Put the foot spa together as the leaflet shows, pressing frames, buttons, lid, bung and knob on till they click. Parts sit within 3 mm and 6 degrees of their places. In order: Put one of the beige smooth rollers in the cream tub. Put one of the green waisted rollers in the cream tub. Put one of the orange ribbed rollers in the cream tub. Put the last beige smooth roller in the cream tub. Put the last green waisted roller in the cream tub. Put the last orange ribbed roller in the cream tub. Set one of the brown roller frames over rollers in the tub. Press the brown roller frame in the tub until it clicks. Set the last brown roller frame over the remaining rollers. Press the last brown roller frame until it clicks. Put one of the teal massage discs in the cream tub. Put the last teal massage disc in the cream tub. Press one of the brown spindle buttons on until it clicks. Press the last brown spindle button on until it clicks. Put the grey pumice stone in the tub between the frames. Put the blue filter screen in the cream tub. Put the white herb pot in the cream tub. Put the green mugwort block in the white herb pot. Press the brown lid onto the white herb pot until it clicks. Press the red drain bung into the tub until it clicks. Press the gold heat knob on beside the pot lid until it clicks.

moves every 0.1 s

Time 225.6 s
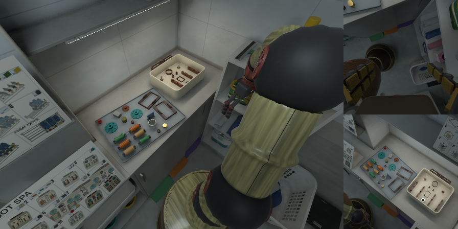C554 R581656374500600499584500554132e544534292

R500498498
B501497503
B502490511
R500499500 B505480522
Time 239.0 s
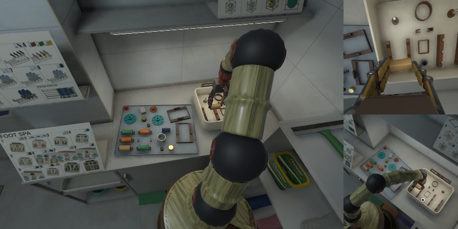C554 R572689410499600499600501508060e551554331

R556498520501497499500
R556499520
R556498520500498499500
R555499520500498498500
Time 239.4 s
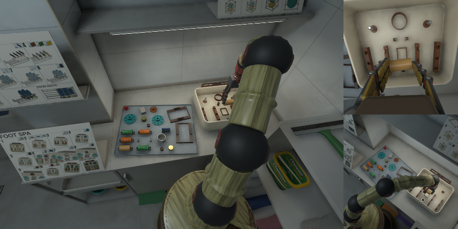C554 R594688419499600499599502511060e562561338

R554503520501497498500
R550511518
R540525514501499499500
R527537509501499499500
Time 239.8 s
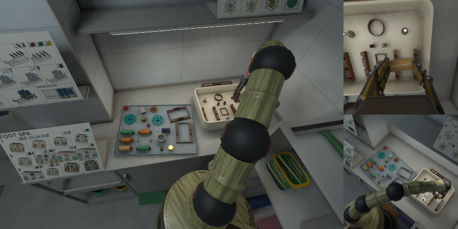C554 R614693427499600499599501514060e572572345

R512537504
R503527500
R499512498
R499503498
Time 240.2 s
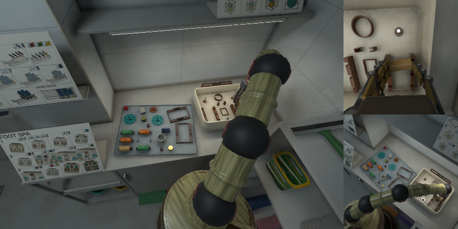C554 R617706428500600500599500515060e575580348

R500498499
hold
hold
hold
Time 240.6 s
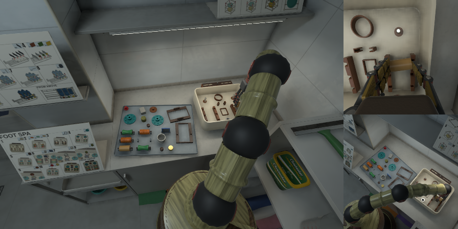C554 R618706428500600500599500515060e575580349

R499498498
R498497497
hold
hold
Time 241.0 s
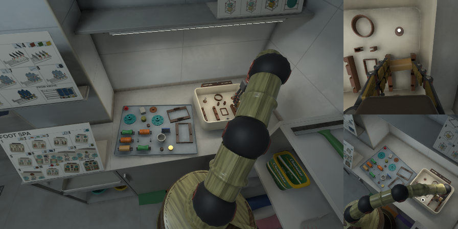C554 R617706428500600500599500515060e575579349

hold
R500499500500503501500
R499499501500505501500
R499501501500506501500
R499503501500506500500
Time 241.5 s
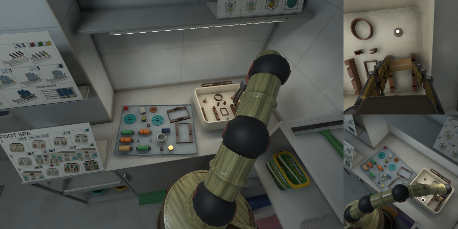C554 R617706428499600500600501509060e576581349

R500506500500504500500
R500507499
R500508498
R500507498
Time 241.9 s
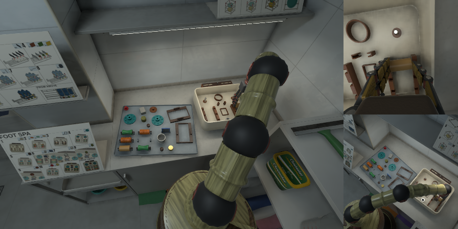C554 R617710429499600499600501506060e576583350

hold
R500500499
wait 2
R499498499500500500510
R499498499500500500508
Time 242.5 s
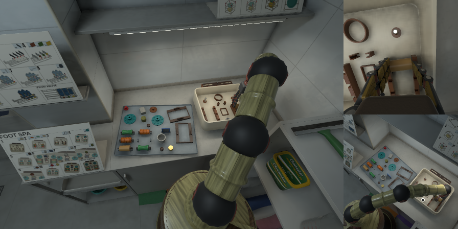C554 R617711429499600499600501506060e576584351

hold
hold
hold
R500498498
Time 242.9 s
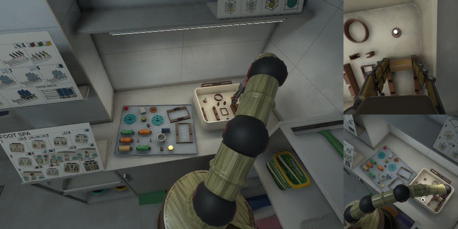C554 R617711429499600499600501506067e576584351

R500496498
R500488498
R498477498
R493464495
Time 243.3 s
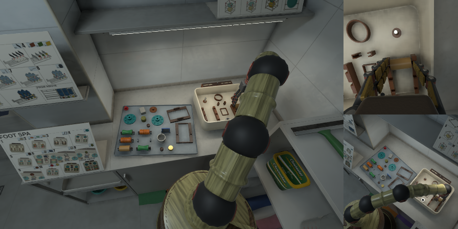C554 R617707428499600499600501506068e576581349

R484457491500500500504
R471461485
R459473479
R452487476
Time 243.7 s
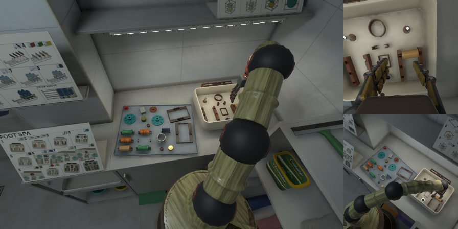C554 R609694425500600500600500506068e568568342

R450496475
R449501474
R449502474
R449501474500501501500
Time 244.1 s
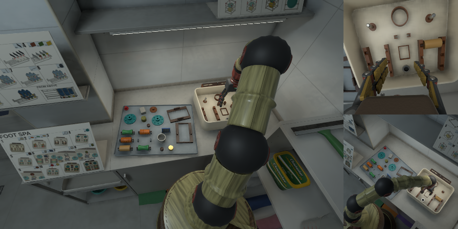C554 R586693414500600500600500506072e558559335

R449501474
R449501474
R449502474499500501500
R449502474
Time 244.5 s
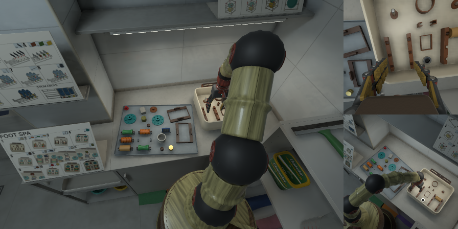C554 R565694404500600500600500505072e548553329

R449501474
R449501475
R449501475
R449502474500501501500
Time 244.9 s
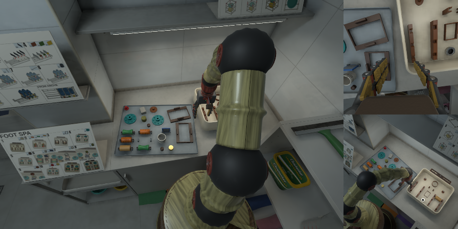C554 R547695395500600500600500505072e539549322

R449501474
R449501474
R449501475
R448501475
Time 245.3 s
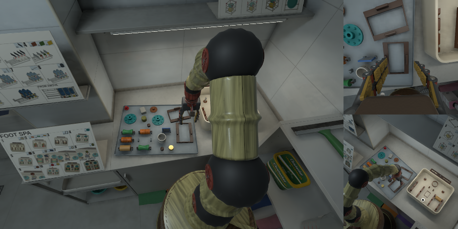C554 R524696384500600500600500504072e530546317

R448501475
R449501475
R449502474
R449501475
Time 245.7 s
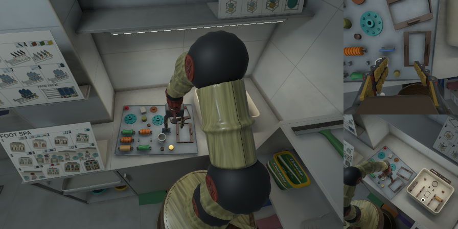C554 R506697375501600500600499504072e522545312

R449502474
R449501475499501501500
R449502475
R449502476
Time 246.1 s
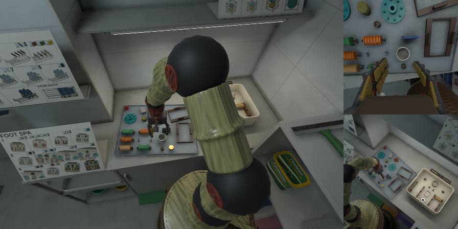C554 R483699364501600500600499503072e513545308

R450505476
R455512478
R462520482
R477523489
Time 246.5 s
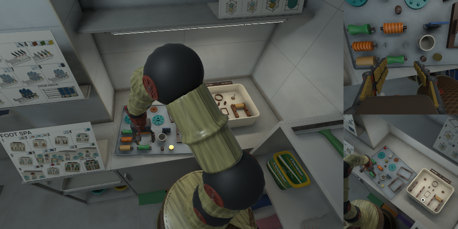C554 R464704355501600500600499503072e503549308

R490520496
R498512499500500502500
hold
hold
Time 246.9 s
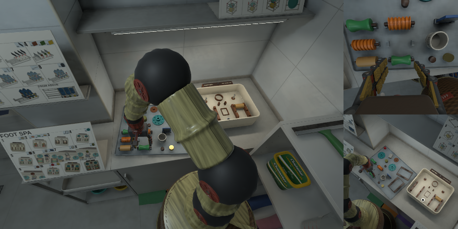C554 R461710353500600500600500503072e499552310

hold
hold
hold
R502499501
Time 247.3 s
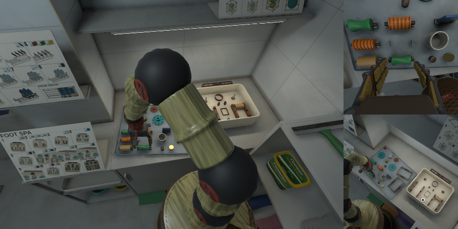C554 R461710353500600500600500503072e499552311

R503499501
R503498501
hold
R501498500
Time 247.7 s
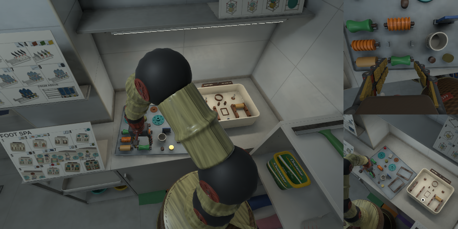C554 R462710354500600500600500503072e499552311

hold
R501503500
R501511500
R502516499
R501516499
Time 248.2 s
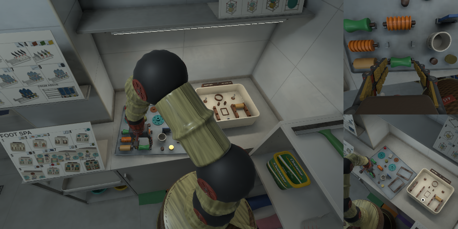C554 R461713354500600500600500503072e497555313

R501512499
R501505500
hold
hold
